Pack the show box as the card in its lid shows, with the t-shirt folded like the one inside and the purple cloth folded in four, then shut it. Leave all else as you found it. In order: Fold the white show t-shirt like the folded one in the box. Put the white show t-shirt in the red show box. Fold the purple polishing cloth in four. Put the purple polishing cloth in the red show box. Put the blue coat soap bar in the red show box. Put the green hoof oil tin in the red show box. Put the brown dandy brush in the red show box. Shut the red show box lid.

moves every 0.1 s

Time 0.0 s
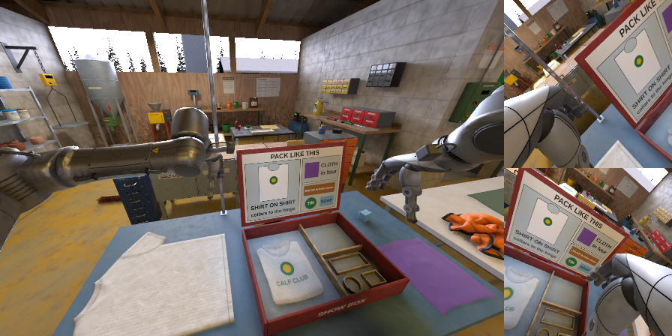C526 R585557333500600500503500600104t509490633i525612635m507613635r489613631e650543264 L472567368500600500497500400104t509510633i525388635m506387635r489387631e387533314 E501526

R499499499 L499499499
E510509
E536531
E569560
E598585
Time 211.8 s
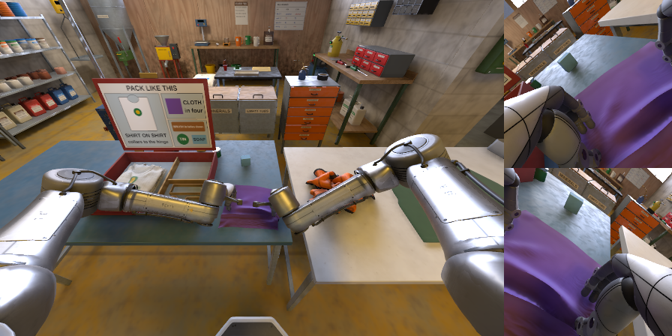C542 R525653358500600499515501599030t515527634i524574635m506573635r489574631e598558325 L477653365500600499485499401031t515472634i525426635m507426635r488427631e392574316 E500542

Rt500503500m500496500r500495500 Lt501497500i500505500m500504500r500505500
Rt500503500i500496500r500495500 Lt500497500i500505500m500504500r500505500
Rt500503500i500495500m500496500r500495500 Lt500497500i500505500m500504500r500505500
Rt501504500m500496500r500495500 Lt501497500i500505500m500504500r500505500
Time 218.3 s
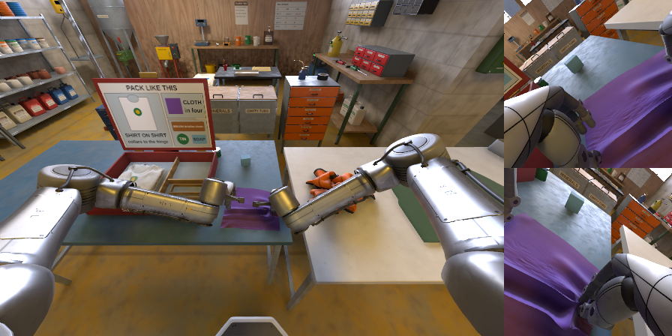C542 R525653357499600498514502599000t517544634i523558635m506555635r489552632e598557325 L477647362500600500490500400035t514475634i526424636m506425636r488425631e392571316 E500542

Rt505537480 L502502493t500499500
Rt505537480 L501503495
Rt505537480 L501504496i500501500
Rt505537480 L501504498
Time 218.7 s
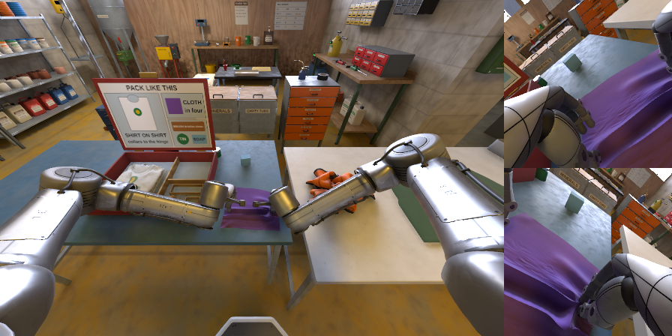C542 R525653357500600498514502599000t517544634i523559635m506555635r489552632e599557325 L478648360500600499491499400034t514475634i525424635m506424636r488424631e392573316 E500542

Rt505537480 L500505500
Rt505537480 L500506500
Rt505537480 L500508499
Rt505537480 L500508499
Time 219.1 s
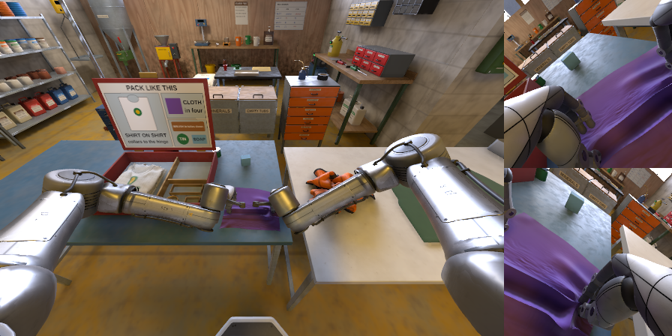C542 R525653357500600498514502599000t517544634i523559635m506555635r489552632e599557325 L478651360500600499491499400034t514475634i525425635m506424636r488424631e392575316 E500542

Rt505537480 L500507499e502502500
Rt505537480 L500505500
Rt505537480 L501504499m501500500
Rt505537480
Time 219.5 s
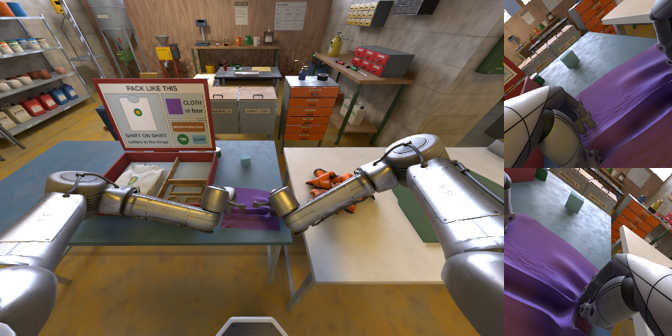C542 R525653357500600498515502599000t517544634i523559635m506555635r489552632e598558326 L478653360500600500491500400033t514475634i525426635m506425635r488424631e393576316 E500542

Rt505537480
Rt505537480 L500503499i500499500
Rt505537480
Rt505537480 Lt500497500i500503500m500503500r500503500
Rt505537480 Lt501496500m500504500r500504500
Rt505537480 Lr500504500
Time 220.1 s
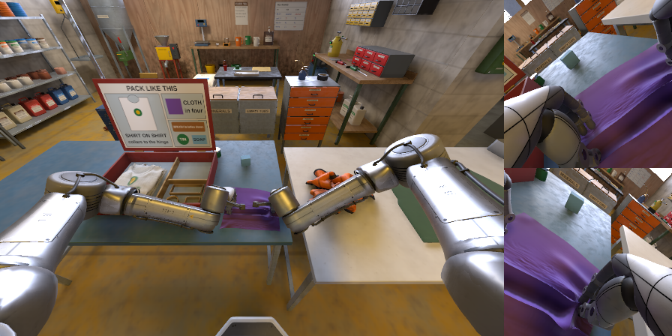C542 R525653357500600498514502599000t517544634i523559635m506555635r489552632e598558326 L478653360500600500491500400028t515472634i525427635m507428635r488427631e393576316 E500542

Rt505537480 Lt501497500i500504500m500504500r500504500
Rt505537480 Lt500497500m500504500r500504500
Rt505537480 Lt500497500i500504500m500504500r500504500
Rt505537480 Lt501497500i500504500m500504500r500504500
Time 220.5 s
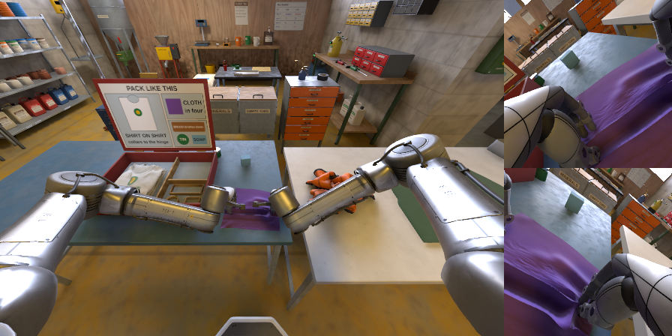C542 R525653357500600498514502599000t517544634i523559635m506555635r489552632e598558326 L478653360500600500491500400021t515469634i525431635m507433635r489432631e393576316 E500542

Rt505537480 Lt501496500m500504500r500504500
Rt505537480 Li500504500m500504500r500504500
Rt505537480 Lt501496500i500504500m500504500r500504500
Rt505537480 Lt501496500m500504500r500504500
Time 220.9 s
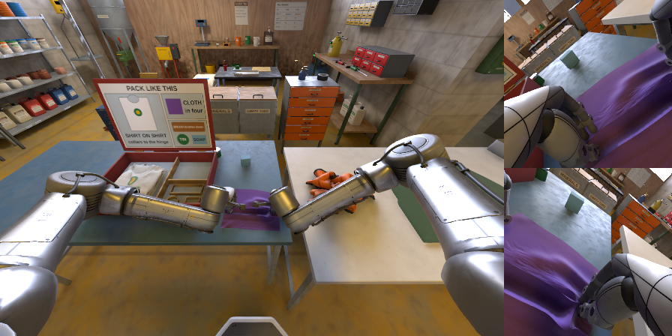C542 R525653357500600498514502599000t517544634i523559635m506555635r489552632e598558326 L478653360500600500491500400013t516466634i525436635m507438635r489437631e393576316 E500542

Rt505537480 Li500504500m500504500r500504500
Rt505537480 Lt501496500m500504500r500504500
Rt505537480 Lt501496500i500504500m500504500r500505500
Rt505537480 Lt501495500i500504500m500504500r500505500
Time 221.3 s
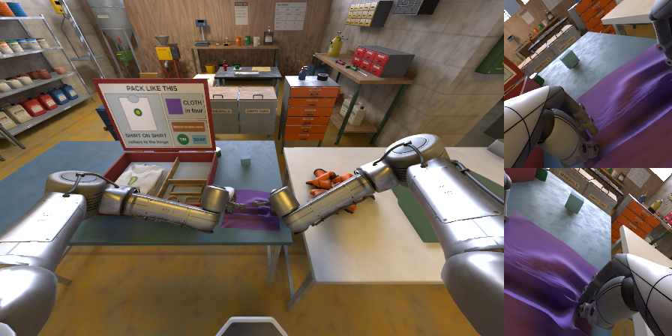C542 R525653357500600498514502599000t517544634i523559635m506555635r489552632e598558326 L478653360500600499491499400006t516463634i525440635m507443635r489443631e393576316 E500542

Rt505537480 Lt501495500i500504500m500504500r500505500
Rt505537480 Lt501494500i500504500m500504500r500505500
Rt505537480 Lt501493500i499505500m500505500
Rt505537480 Lt501492500i499504500
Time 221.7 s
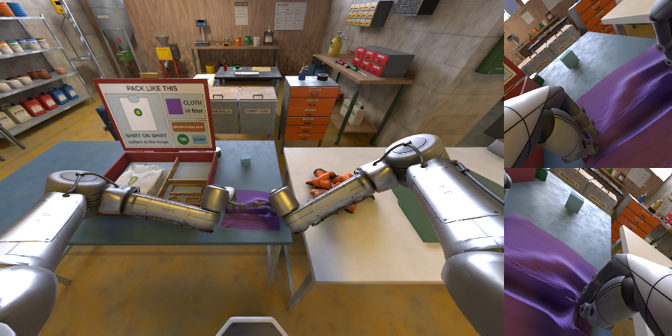C542 R525653358500600498515502599000t517544634i523559635m506555635r489552632e598558326 L478653360500600499491499400001t516462636i525444636m507446636r489448631e393575316 E500542

Rt505537480 Lt501497499i500505499
Rt505537480 Lt502484495i499507497m499505497
Rt505537480 L500505499t504469488i496515494m499510495
Rt505537480 Lt506456479i494521490m499513493
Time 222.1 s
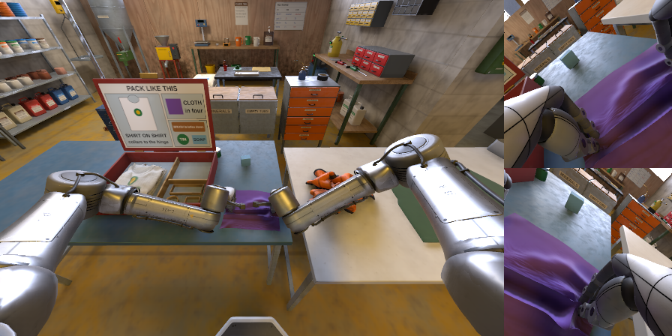C542 R525653358500600498514502599000t517544634i523559635m506555635r489552632e598558326 L478653360500600499491499400000t517460636i524446636m507447636r489449631e393575316 E500542

Rt505537480 Lt506455477i494522489m498514493
Rt505537480 Lt506456477
Rt505537480 Lt506456477
Rt505537480 Lt506457477
Rt505537480 Lt506457477
Rt505537480 Lt506457477
Rt505537480 Lt506457477
Rt505537480 Lt506457477
Rt505537480 Lt506457477
Rt505537480 Lt506457477
Rt505537480 Lt506457477
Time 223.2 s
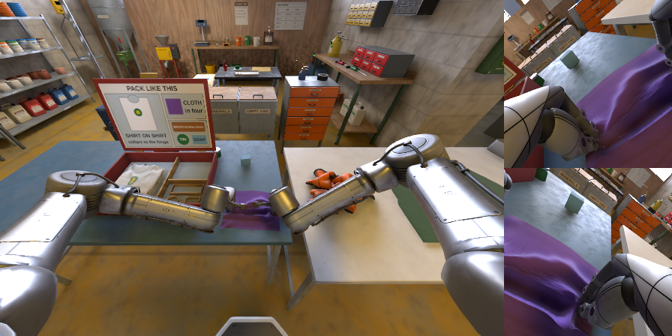C542 R525653358500600498514502599000t517544634i523559635m506555635r489552632e598558326 L478653360500600500491499400000t517459635i525446636m509448636r489449631e393576316 E500542

Rt505537480 Lt506457477
Rt505537480 Lt506457477
Rt505537480 Lt506457477
Rt505537480 Lt506457477
Rt505537480 Lt506457477
Rt505537480 Lt506457477
Rt505537480 Lt506457477
Rt505537480 Lt506457477
Rt505537480 Lt506457478
R501500499t505537480 L500501499t506457478
R501494499499499500500t505537480 L500495499500499500500t506457477
R501487499500498500500t505536480 L500487498t506457478
R500479499500497500500t505536480 L500479497500499500500t506457478
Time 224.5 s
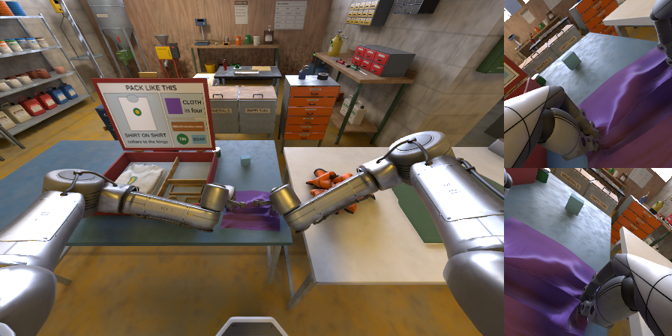C542 R525650357500600498513502599000t518548633i523559635m505548632r489552632e599556324 L478650359500600499492499400000t517459635i525446636m509448636r489449631e392574315 E500542

R500476498500497500500t504533481 L500476497500499500500t506457478
R500476499500497500500t504532482e504480500 L500476498499498500500t506457478e499483505
R501477500500497500500t504532482e504479500 L500477498499498500500t506457478e500484505
R500477499499497500500t504532482 L500477498499498500500t506457478e501484505
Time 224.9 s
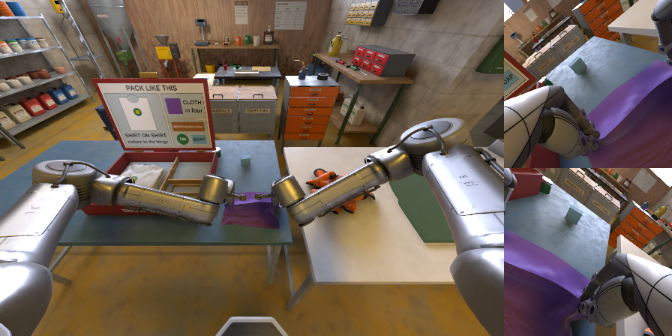C542 R525640357500600498508502600000t518548633i523559635m505548631r489552632e601548324 L478640359500600498494498400000t517458635i525446636m509448636r489449631e391568317 E500542

R500476499499497500500t504532482 L500476497499498500500t506457478
R500476499499497500500t504532482 L500476497499498500500t506457478
R500477498499498500500t504532482 L500477497t506457477
R500477499499498500500t504532482 L500477497499498501500t506457477
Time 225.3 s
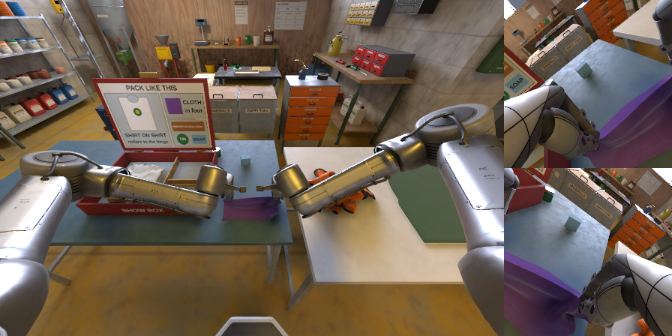C542 R525630357500600496505504600000t518549633i524559635m505548631r489552632e604540323 L478630358500600497497497400000t517458635i525446636m509448636r489449631e390562318 E500542

R500477499499497500500t504532482m500496498e502481497 L500476497498498501500t506457477
R500477499499497500500t504532482e502479497 L500476497498498500500t506457477
R500480499500498500500t504532482 L500479497t506457477
R500484498500498500500t504532482m500496498 L500484497499499500500t506457477
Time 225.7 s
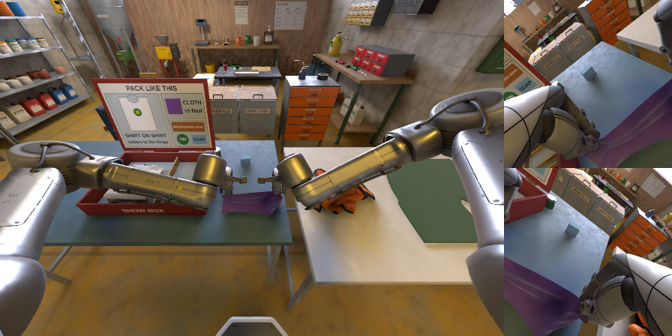C542 R525623357500600495501505600000t518549633i524559635m506548632r489552632e605532322 L478622357500600495499495400000t517458635i525446636m509448636r489449631e390556319 E500542

R500490498t504532482i497478490 L500491498t506457477
Rt504532482 L500495499t506457477
Rt504532482m500496498 Lt506457477
Rt504532482 Lt506457477
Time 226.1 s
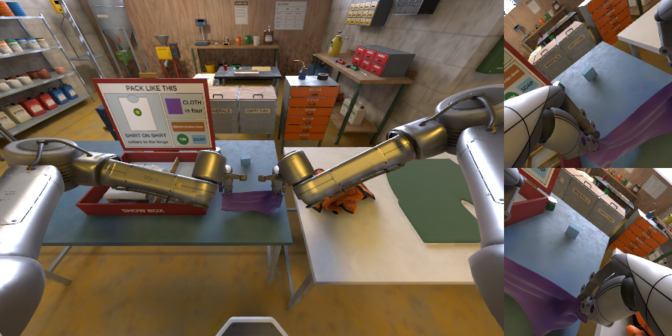C542 R525620356500600495500505600000t519550632i527560635m506547632r489552632e606531321 L478620357500600494499494400000t517458635i525446636m509448636r489449631e390554319 E500542

Rt504531482m500495498 Lt506457477
R500499499t504530482 Lt506457477
Rt504530482 Lt506457477
Rt504531482 Lt506457477
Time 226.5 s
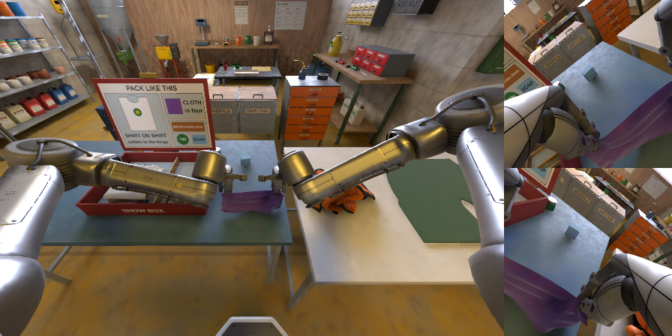C542 R525620356500600495500505600000t519551632i527560636m507547632r489552632e606531321 L478620357500600494499494400000t517458635i525446636m509448636r489449631e390554319 E500542

Rt504531482 Lt506457477
Rt504531482 Lt506457477
Rt504531482 Lt506457477
Rt504531482i494477489 Lt506457477
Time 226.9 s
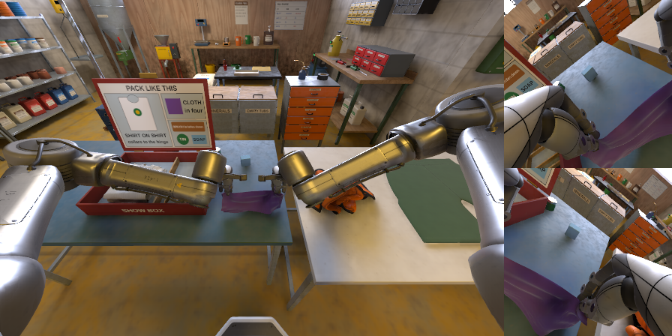C542 R525620356500600495500505600000t519552632i527560636m507547632r489552632e606531321 L478620357500600494499494400000t517458635i525446636m509448636r489449631e390554319 E500542

Rt504531482 Lt506457477
Rt504530482 Lt506457477
Rt504530482i496476489 Lt506457477
Rt504530482 Lt506457477
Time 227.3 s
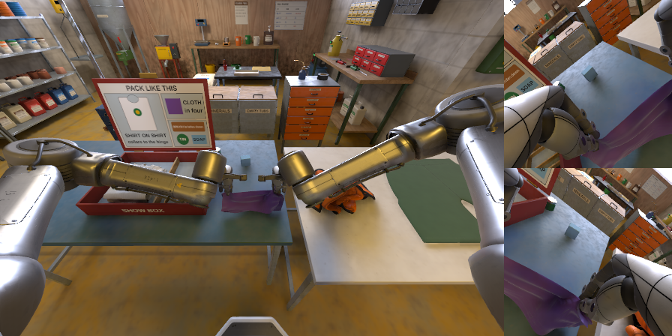C542 R525620356500600495500505600000t519552632i525561636m507547632r489552632e606531321 L478620357500600494499494400000t517458635i525446636m509448636r489449631e390554319 E500542

Rt504530482 Lt506457477
Rt504530482 Lt506457477
Rt504530482 Lt506457477
Rt504530482 Lt506457477
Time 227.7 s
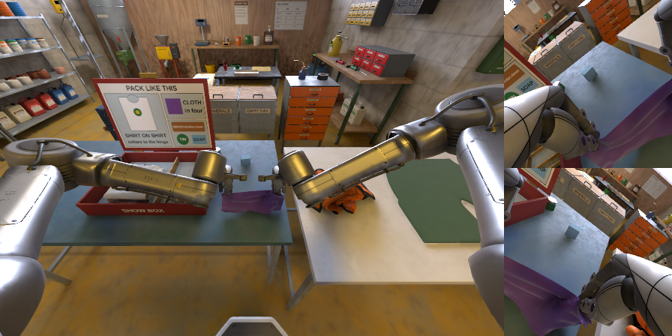C542 R525620356500600495500505600000t519552632i526561636m507547632r489552632e606531321 L478620357500600494499494400000t517458635i525446636m509448636r489449631e390554319 E500542

Rt504530482 Lt506457477
Rt504530482 Lt506457477
Rt504530482 Lt506457477
Rt504530482 Lt506457477
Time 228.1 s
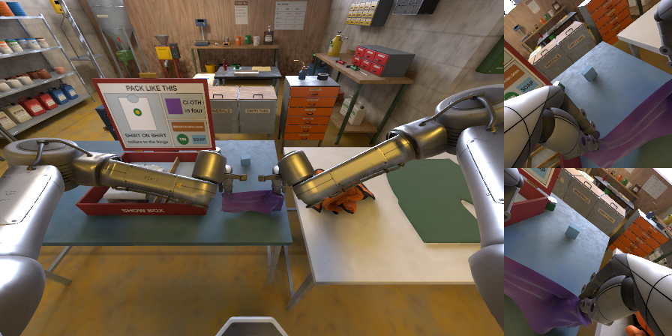C542 R525620356500600495500505600000t519552632i526561636m507547632r489552632e606531321 L478620357500600494499494400000t517458635i525446636m509448636r489449631e390554319 E500542

Rt504530482 Lt506457477
Rt504530482 Lt506457477
Rt504530482 Lt506457477
R500500499t504530482 L500500499t506457477
R500504500498500500500t504530482 L500505500498500500500t506457477
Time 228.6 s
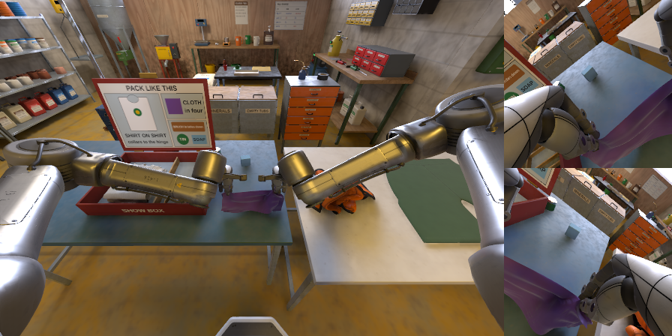C542 R525620356500600495500505600000t519552632i526561636m507547632r489552632e606531321 L478620357500600494499494400000t517458635i525446636m509448636r489449631e390555319 E500542

R500509502495500500500t504530482 L500510501496500500500t506457477
R500514504493500500500t504530482 L500514503494499500500t506457477e505502503
R500516505492500500500t504530483 L500516505492499500500t506457477
R500516506492501500500t504530483 L500515506492500500500t506457477
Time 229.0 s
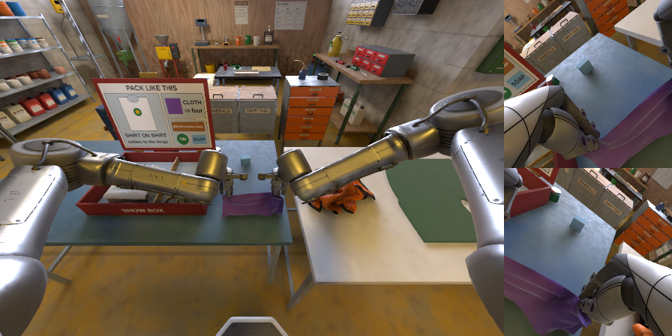C542 R525626358500599486500514599000t519552632i526561636m507547632r489552632e604532322 L478625358500599486500486401000t517458635i525446636m509448636r489449631e392555320 E500542

R500514506492500500500t504530483 L499514506492500500500t506457477
R500513507492500500500t504530482e491501505 L499513507492500500500t506457477
R501511508492500500500t504530482e490500505 L500512508492500500500t506457477
R500510509492500500500t503530482e490501505 L500510509492500500500t506458477
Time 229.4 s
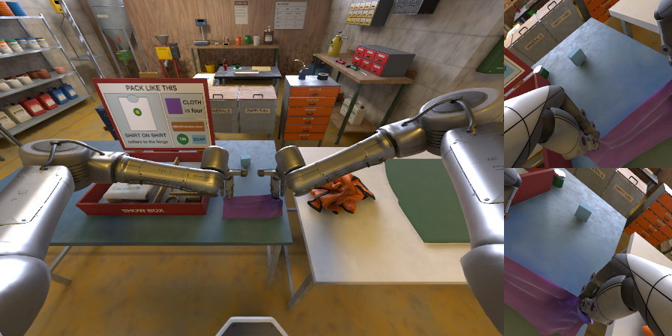C542 R525632361500596473500527596000t519553632i526561636m507548633r489552632e601533324 L478632361500597474500474403000t517458635i526446636m509447636r489449631e394556321 E500542

R500510510492500500500t503530482m498494496e488504506 L500509510492500500500t506458477
R500509511492500500500t503530482e487502506 L500509511492500500500t506458477
R500509512492500500500t503530482 L500509512492500500500t506458477
R500509512492500500500t503530483m498494497 L500509512492500500500t506458477
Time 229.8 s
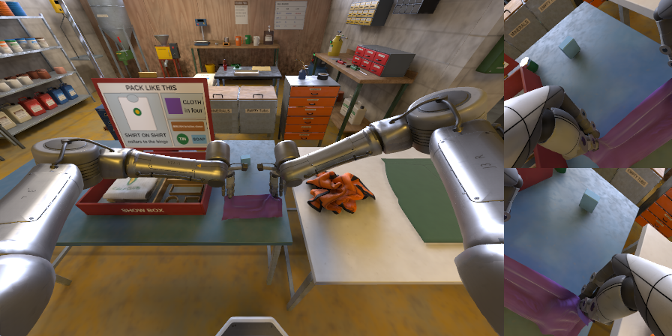C542 R525635364500593463500537593000t519553632i526561636m507548632r489552632e596534326 L478635364500593464500464407000t517458635i526446636m509447636r489449631e398557323 E500542

R500509513493500500500t503529482 L500508513492500500500t506458477
R500510513493500500500t503528483i494474488 L500509513492500500500t506458477
R500510513492500500500t503527484 L500510514492500500500t506458478
R501510514492500500500t503526484 L500511514492500500500t506458478
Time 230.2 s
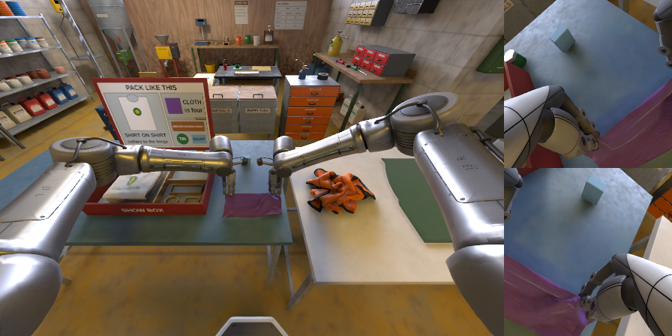C542 R525640370500587451500549587000t520558630i528563637m505542630r489551631e590537329 L478640370500587451500451413000t517457635i526445636m509447637r489449631e404558326 E500542

R500511515492500500500t502523485 L500511515492500500500t506458478
R500510517492500500500t502523485 L500511516492499500500t506458478
R500511517492500499500t502523486 L500510517493500500500t506458478e527505508
R500509517493500499500t502522486 L500509517493500500500t506458477e530507508
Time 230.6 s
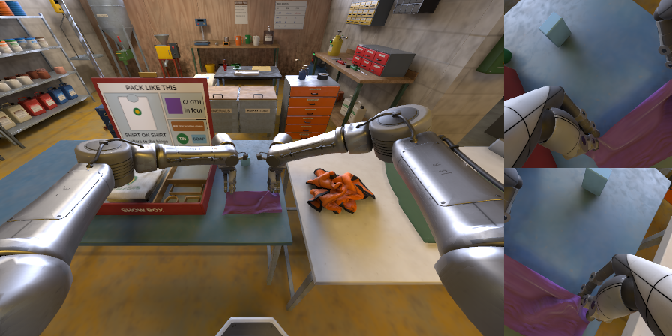C542 R525645377500580440500560580000t520559629i528564637m505542630r489551631e582544331 L478644377500580440500440420000t517457635i526445636m509447637r489449631e413561328 E500542

R500509516494500500500t502522486 L499508517493500501500t506458477
R500507518495500500500t502522486 L500508517495500501500t506458477
R500507518496500500500t502522486 L500506518497500500500t506458477
R500506519497500500500t502522486 L500505519497500500500t506458477
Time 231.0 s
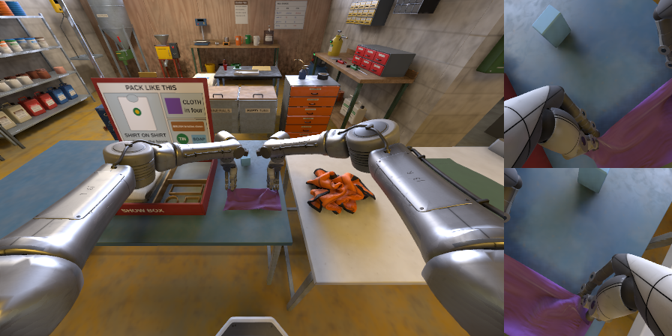C542 R525648384500575433500567575000t520559629i529564637m505542630r489551631e572553333 L478648385500575433500433425000t517457635i526445636m509447637r489449631e425565330 E500542

R500505519498500500500t502522486 L500505519497500500500t506458477
R500503515498500499500t502522486 L500504515t506458477
R501502510t502522486 L500502510499500500500t506458477
Rt502522486 Lt506458477
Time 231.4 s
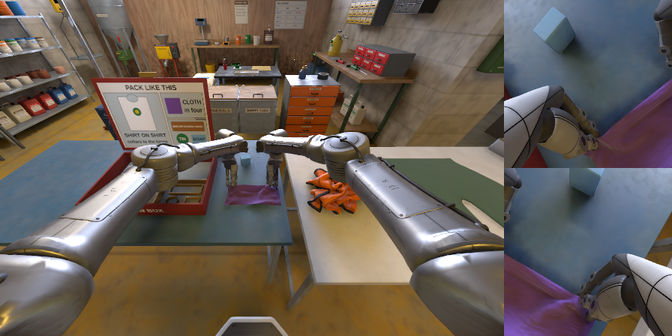C542 R525650391500572431500569572000t520559629i529564637m505542630r489551631e560561332 L478650391500572430500430428000t517457635i526445636m509446637r489449631e440568331 E500542

R500499499t502522486 Lt506458477
Rt502522486 L500498497501500501500t506458477
R500498498500500500500t502522486 Lt506458477
Rt502522486 Lt506458477
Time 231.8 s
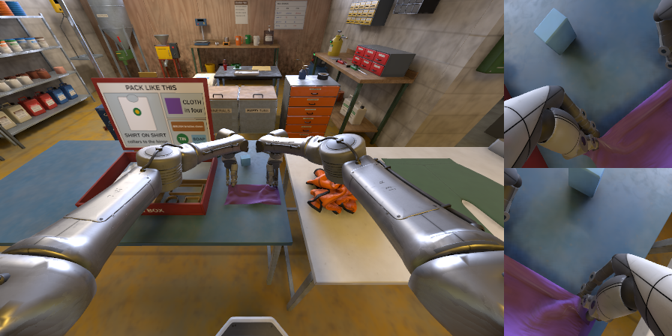C542 R525650392500572431500569572000t520559629i529564637m505542630r489551631e559562332 L478650392500572431500431428000t517457635i526445636m509446637r489449631e441568331 E500542

Rt502522486 Lt506458477
Rt502522486 Lt506458477
Rt502522486 Lt506458477
R500497496t502522486 L499498496t506458477
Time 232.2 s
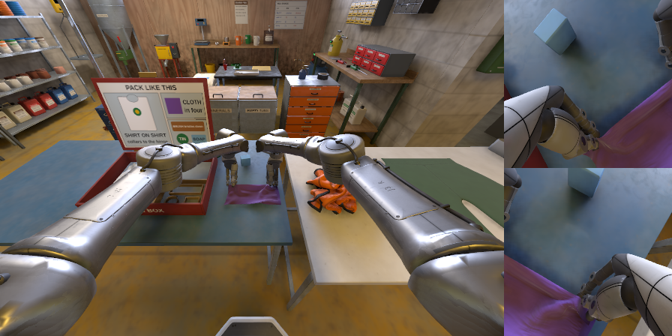C542 R525650392500572431500569572000t520559629i529564637m505542630r489551631e559562332 L478650392500572431500431428000t517457635i526445636m509446637r489449631e441568331 E500542

Rt502522486 Lt506458477
Rt502522486 L499498496t506458477
R501498497t502522486 Lt506458477
Rt502522486 Lt506458477
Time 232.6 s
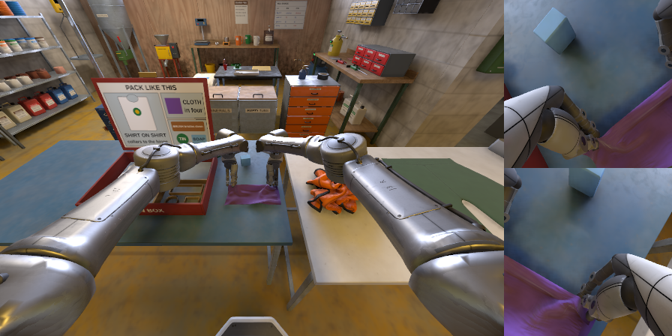C542 R525650391500572431500569572000t520559629i529564637m505542630r489551631e560561332 L478650391500572431500431428000t517457635i526445636m509446637r489449631e440568331 E500542

Rt502522486 Lt506458477
Rt502522486 Lt506458477
Rt501517489i493476490m500502501r500503500 L499498498t505463481i494520491m497511493r500498501
R500498498t498498499i495489495m501513504r500508501 L499497499t501484492i498504497m498498497r500491501
R500497499t495473505i494507498m501528506r500518501 L500497499t498509498i499486500m498485499r500480501
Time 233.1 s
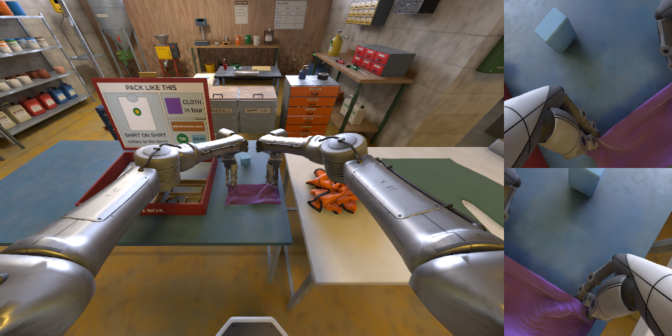C542 R525650392500572431500569572000t521563627i530556635m505546631r489554631e560561332 L477650392500572431500431428000t517456635i526445636m509445636r489446632e440568331 E500542

R500497500t493464508i495516501m501525505r500523500 L500497500t497519500i500480500m499483500r500478500
R501496500t494466508i497515500m501515501r500518500 L500496500t496523501i499480500m498484499
R501496500501500500500t497481502i499510500m500510500r500509499 L500496500501500500500t498513500i499489499m499489499r500492499
R500496499m500510500 L500496499t499503500
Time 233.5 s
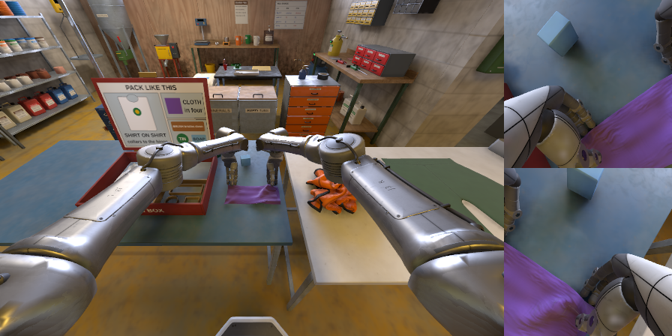C542 R525649393500572431500569572028t515529634i526574635m506571635r488577632e559561332 L478649393500572431500431428035t514476634i525423636m506427634r488424632e441568331 E500542

R500497499502500500500t499496500 L500497499502500500500m500495501
R500497499 L500497499i500501500
R501497499m501504501 L499497499501500500500m500500501
R500497499501500500500m501503501 L499496498501500500500
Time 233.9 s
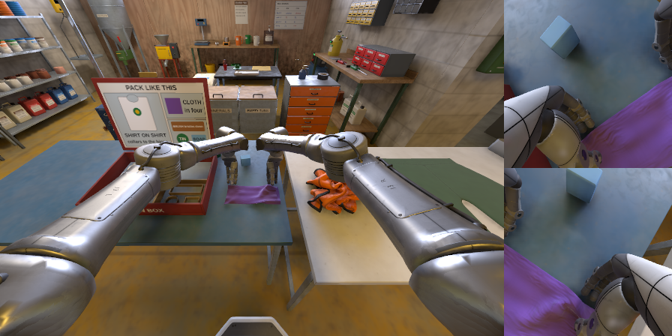C542 R525648393500573432500568573036t514525634i525576635m506577635r488577631e560560333 L478648394500573432500432427036t514475634i524424635m506422636r488423631e440567332 E500542

R500497498 Lm500501500
R500495499503500500500 L500495500502500500500
R501492503505500500500m500498500e500493502 L500493503505500500500
R501488506507500500500 L500489505507500500500
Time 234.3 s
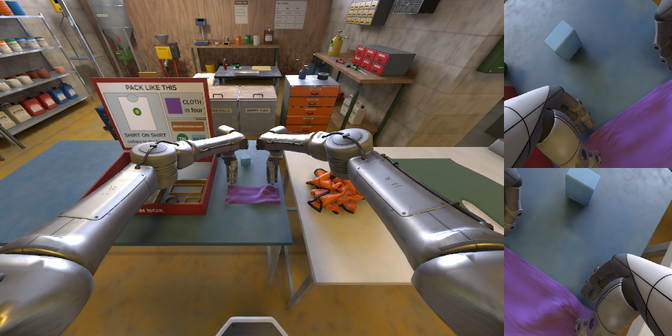C542 R525647394500575434500566575037t514525634i525576635m507579636r488577631e562557333 L478647394500575434500434425036t514475634i524424635m506423636r488423631e437566332 E500542

R500484505509500500500 L499485505509500500500
R500483502510500500500 L500482502510500500500e479486501
R501481499510500500500 L500480499511500500500
R501480496510500501500 L500480497510500500500
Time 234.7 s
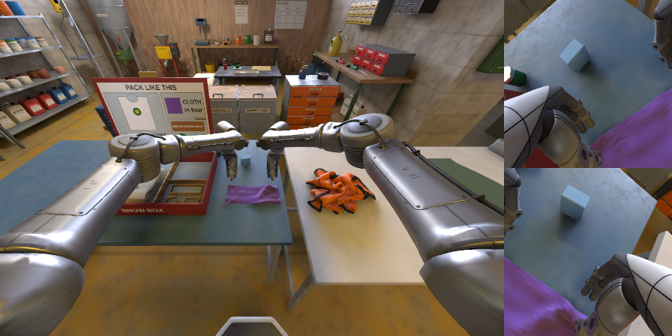C542 R525641397500584446500554584036t514525634i525576635m507577636r488577631e571548333 L478640397499584446500446416036t514475634i524424635m506423636r488423631e427559332 E500542

R500478495510500501500 L499480495510500499500
R500479495510500500500 L500479495510500499500
R500479494510500500500e513475496 L500478494510500500500
R500480493509500500500e512479496 L500480493509500500500
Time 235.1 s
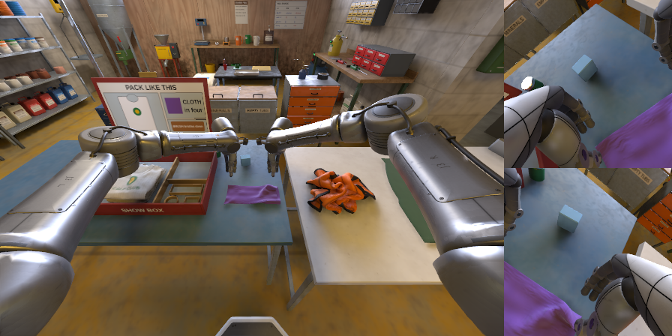C542 R525632396500591459500541591036t514525634i525576635m507577636r488577631e579536332 L478632396499591459500459409036t514475634i524424635m506423636r488423631e416554330 E500542

R500483493507500500500e509486497 L500484493507500500500
R500490495504500500500 L500490495504500500500
hold
R500499499 L500499499
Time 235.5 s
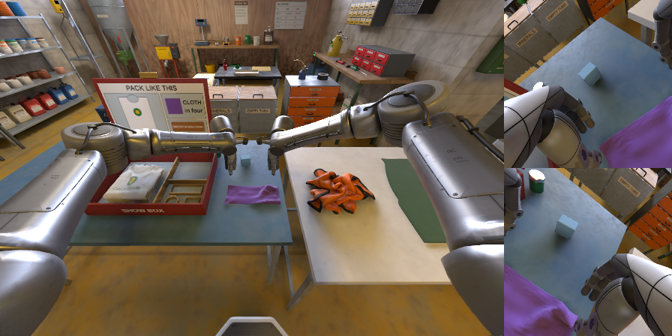C542 R525628395500594466500534594036t514524634i525576635m507577635r488577631e583532331 L478628395499594466500466406036t514475634i524424635m506423636r488423631e412551329 E500542

R500499499500500501500
hold
hold
hold
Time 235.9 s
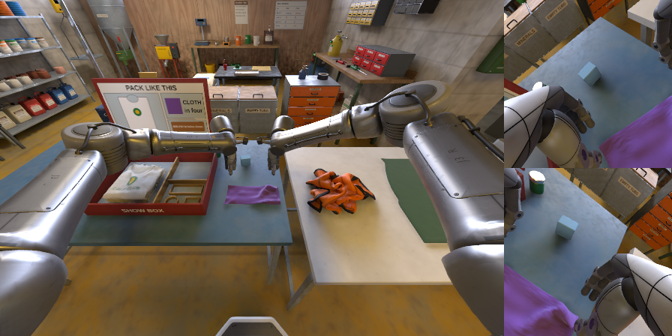C542 R525628395499594466500534594036t514524634i525576635m507577636r488577631e583532330 L478628395499594466500466406036t514475634i524424635m506423636r488423631e412551329 E500542

hold
R500500500 L500500500
hold
R500500499
L500499499
